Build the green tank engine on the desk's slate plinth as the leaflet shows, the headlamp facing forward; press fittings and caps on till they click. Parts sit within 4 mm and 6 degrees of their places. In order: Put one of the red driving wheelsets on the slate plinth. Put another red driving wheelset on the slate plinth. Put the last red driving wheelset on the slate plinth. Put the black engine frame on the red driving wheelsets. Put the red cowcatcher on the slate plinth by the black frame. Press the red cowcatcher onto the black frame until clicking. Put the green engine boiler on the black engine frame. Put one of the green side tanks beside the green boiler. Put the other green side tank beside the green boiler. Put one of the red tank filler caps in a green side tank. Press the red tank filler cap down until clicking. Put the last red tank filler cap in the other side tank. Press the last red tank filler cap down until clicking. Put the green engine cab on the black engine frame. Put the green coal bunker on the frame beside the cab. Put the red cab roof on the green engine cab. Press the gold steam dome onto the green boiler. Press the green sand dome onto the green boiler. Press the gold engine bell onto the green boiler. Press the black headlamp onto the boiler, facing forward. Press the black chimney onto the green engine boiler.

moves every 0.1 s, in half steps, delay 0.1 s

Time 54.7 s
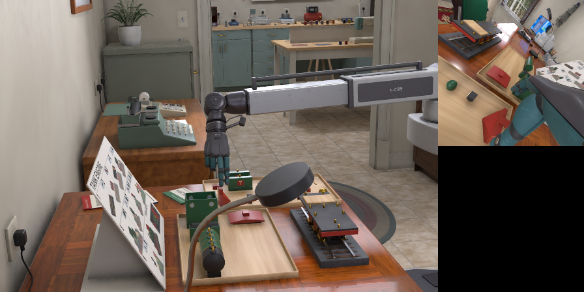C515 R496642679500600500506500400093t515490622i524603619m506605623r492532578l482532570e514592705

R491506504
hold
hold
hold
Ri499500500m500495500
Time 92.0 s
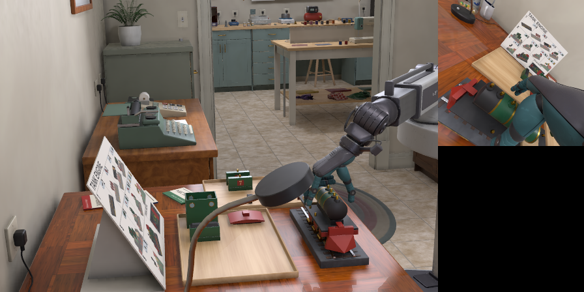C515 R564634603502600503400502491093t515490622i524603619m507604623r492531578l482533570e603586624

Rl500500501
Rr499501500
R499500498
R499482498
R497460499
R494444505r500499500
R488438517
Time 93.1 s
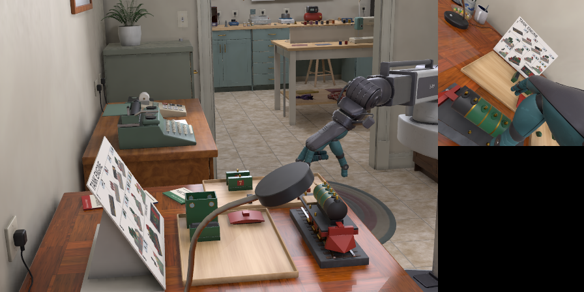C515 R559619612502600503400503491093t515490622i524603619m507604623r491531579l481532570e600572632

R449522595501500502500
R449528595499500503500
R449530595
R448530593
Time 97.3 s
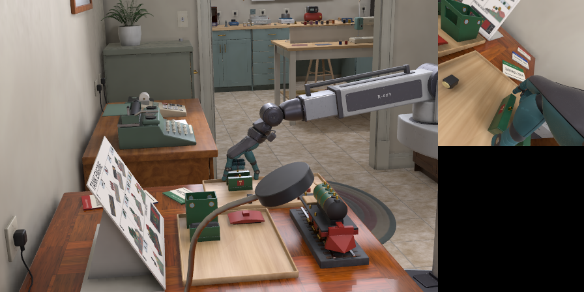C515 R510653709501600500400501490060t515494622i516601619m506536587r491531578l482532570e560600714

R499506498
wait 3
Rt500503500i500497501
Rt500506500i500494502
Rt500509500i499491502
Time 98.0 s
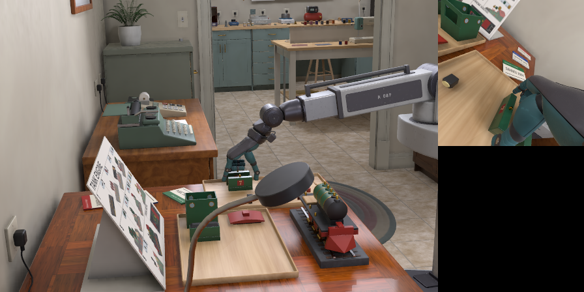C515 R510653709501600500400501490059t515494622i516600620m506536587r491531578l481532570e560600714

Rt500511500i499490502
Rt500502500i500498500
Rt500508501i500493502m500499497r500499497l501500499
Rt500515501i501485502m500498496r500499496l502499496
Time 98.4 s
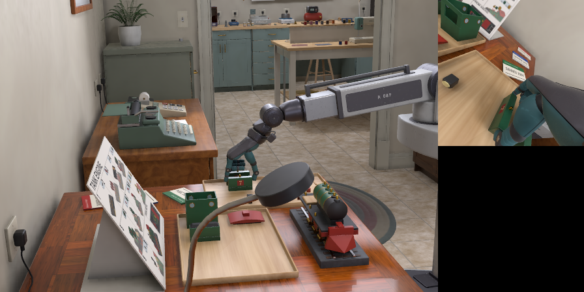C515 R510653709501600500400501490050t515500622i515594621m506536587r491531578l481532570e560600714

Rt500518500i501482502m500498496
R498496496t501519499i501481502m500498496r500499496l502500496
R498484496t501520499m500498496r500499496l502500496
R499474498m501499496r500499496l501500496
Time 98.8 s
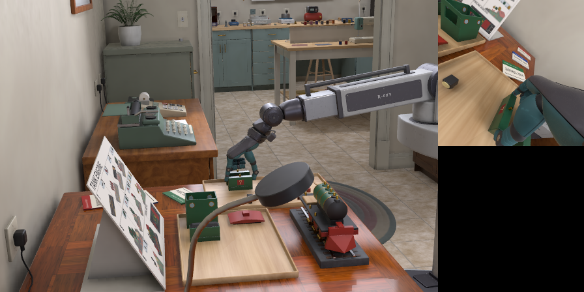C515 R510653709501600500400501490047t515501622i516592622m506534583r491530575l483531566e560600714

R499470498i501485501m501499496r500499496l501499496
R499478498m500499496r500499496l500499496
R498492496i500485501m500499496r500499496
Ri500484501m500499496r500499496l500500498
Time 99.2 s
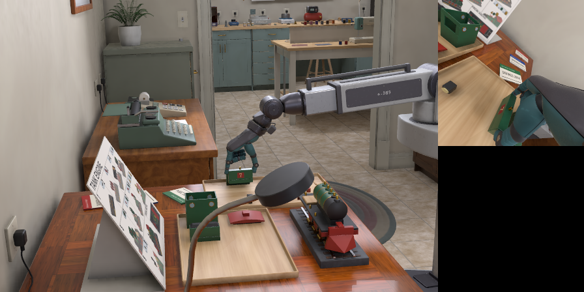C515 R510646709501600500400501490046t515501622i516591622m507532577r491529570l483530560e560595714

Rm500499496r500500496l501501498
hold
R504500489500496500500m500500497r500500497
R511494472500488500500
R520486450500478500500m500501498r500500497
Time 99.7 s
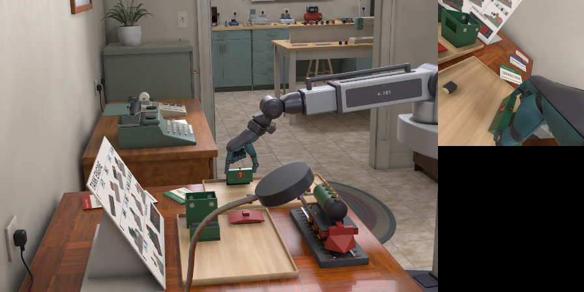C515 R510646709501600500401501490045t515501622i515591622m507531573r492528566l484531557e561595713

R530478429500470500500
R535472418500464500500
R536470411499462498500
R538472410499460498500
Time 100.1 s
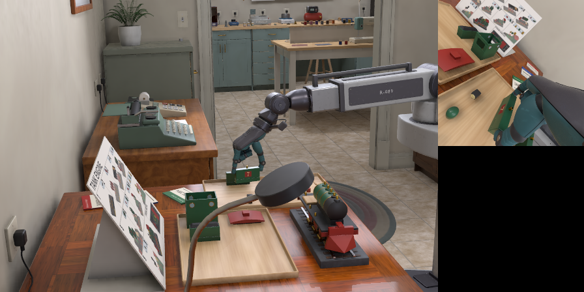C515 R515642697500600501404500472046t515501622i515591622m507532570r492528565l484531556e565590707

R536472411499460498500
R536472411497460499500
R538472410497460499500
R537472412499460498500
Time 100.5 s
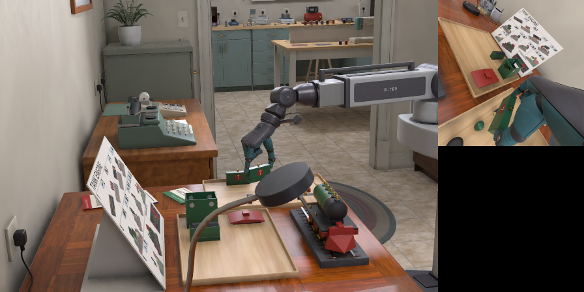C515 R524634676500600501418501443046t515501622i515591622m507532570r492528565l484531556e568585697

R537470412499460498500
R536472411499460498500
R536472411499462498500
R536472411497460499500
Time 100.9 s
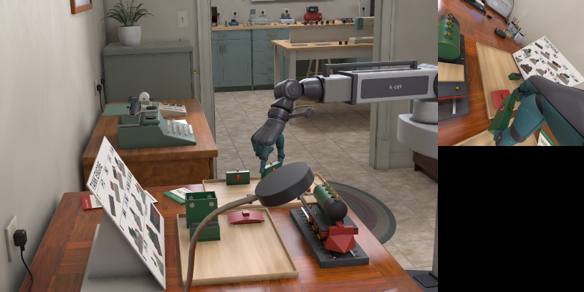C515 R532627658500600501438501422046t515501622i515591622m507532570r492528565l484531556e569579686

R538470410497460499500
R538470410499460498500
R536472411499462498500
R536472411499462498500
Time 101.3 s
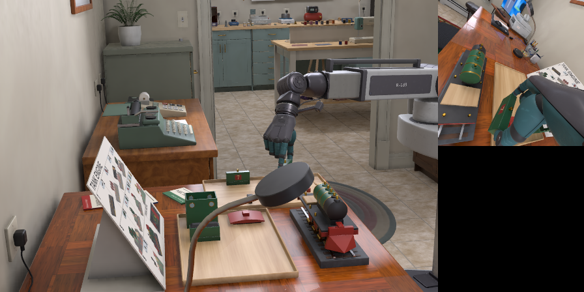C515 R541620639500600501463501407046t515501622i515591622m507532570r492528565l484531556e569574672

R536472411499460498500
R533476414499462498500
R531484420497464499500
R528502430497470499500
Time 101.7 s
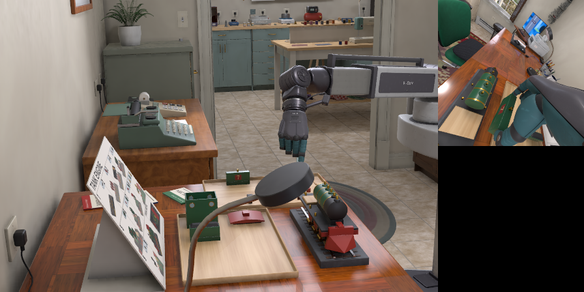C515 R548615623500600501487501401046t515501622i515591622m507532570r492528565l484531556e567569657

R521522447499478498500
R511546468500486500500
R504570485
R499574494499498498500
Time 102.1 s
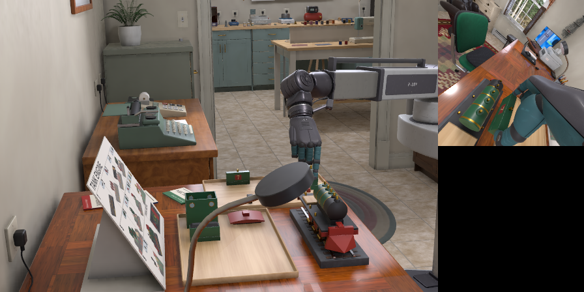C515 R554618609500600501508501400046t515501622i515591622m507532570r492528565l484531556e566572647

R499558498
R499536498
R499518498
hold
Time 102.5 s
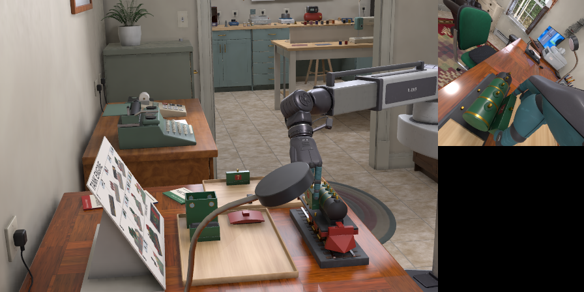C515 R554629609501600500509500400046t515501622i515591622m507532570r492528565l484531556e566582647

hold
hold
R502506499501500502500
R504508500
R504512498
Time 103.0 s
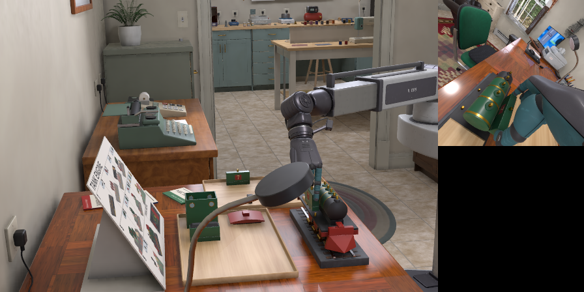C515 R554630609500600500509500400046t515501622i515591622m507532570r492528565l484531556e567582647

R499512498
R499512498
R499512498
R499512498
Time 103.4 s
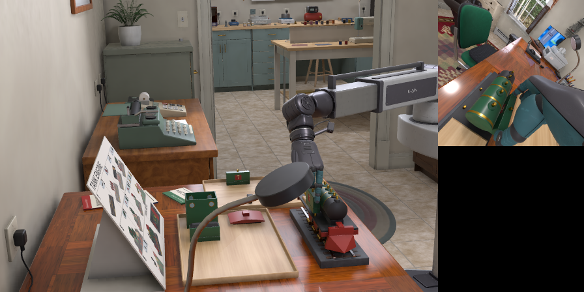C515 R555632609500600500509500400046t515501622i515591622m507532570r492528565l484531556e567584647

R499510498
hold
hold
hold
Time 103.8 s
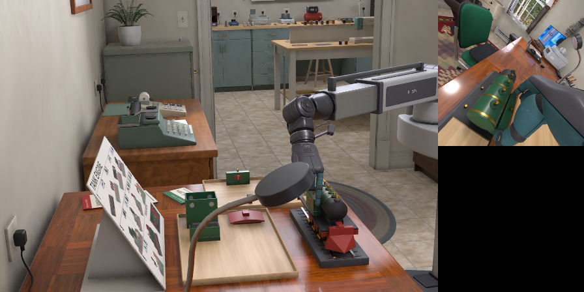C515 R555633609500600500509500400046t515501622i515591622m507532570r492528565l484531556e567585647

R496506497
R496510497
R499510498
R499510498
hold
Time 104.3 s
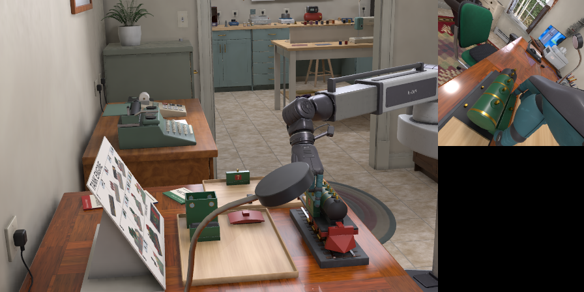C515 R555634609500600500509500400046t515501622i515591622m507532570r492528565l484531556e567586647

hold
hold
Rt500511500i500492501r500500499
Rt500499500i500499500r500500501l500500501
Ri500501500r499500500l499500500
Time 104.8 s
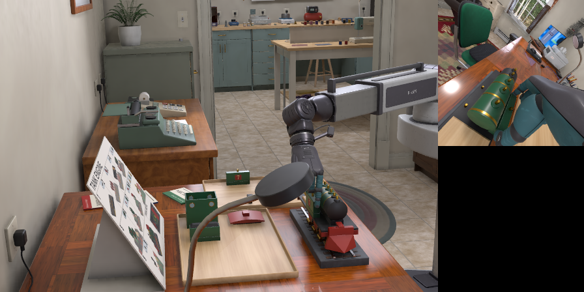C515 R555635609500600500509500400046t515501622i515591622m507532570r492528565l484531556e567586647

Rt500499500r500500499l500500499
Rt500499500r500500499l501500500
Rt500499500i501500500l501500500
Rt500495500i500504499m500500501r500500501l500500501
Rt500493500i500507498m500501508r500500504l500500506
Rt500495500i500507498m500502509r500502509l500499507
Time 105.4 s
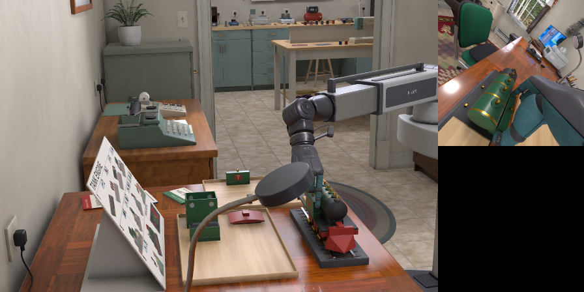C515 R555635609500600500509500400050t515498622i516594621m507532570r492528565l484531556e567586647

Ri500503499m500502509l499500507
Rm499503509r499502505
Rt500501500m499502507r499501504l499502507
Rm500502505l500502507
